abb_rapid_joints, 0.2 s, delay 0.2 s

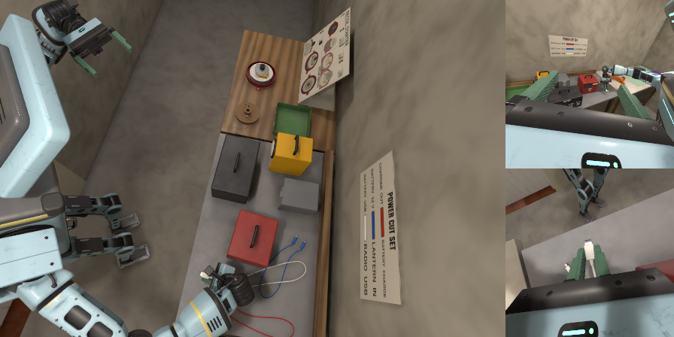R joints 80 65 -65 76 -74 102 -127, 417 -443 860, -41 40 -82, 69 72 1, 17. L joints 71 60 -6 131 -69 52 -8, 404 184 1291, 40 -91 -8, -92 -40 -6, 110. Torso joints 435. Base. Camera 459 -467 1912, 26 30 -92, 90 -43 11
T_ROB_R: MoveAbsJ [79.6,65.1,-65.3,76.0,-74.1,101.6,-127.3], vmax, fine, tool0;
T_ROB_R: g_MoveTo 16.7;
T_ROB_L: MoveAbsJ [70.9,60.5,-5.8,130.5,-68.6,51.7,-7.5], vmax, fine, tool0;
T_ROB_L: g_MoveTo 110.0;
Set_torso [435.1];
Set_base [0.0,0.0,0.0];

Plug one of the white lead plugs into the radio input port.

T_ROB_R: MoveAbsJ [76.2,69.4,-62.8,81.1,-68.3,92.2,-111.7], vmax, fine, tool0;
T_ROB_R: g_MoveTo 0.0;
Set_base [0.0,-0.1,0.0];
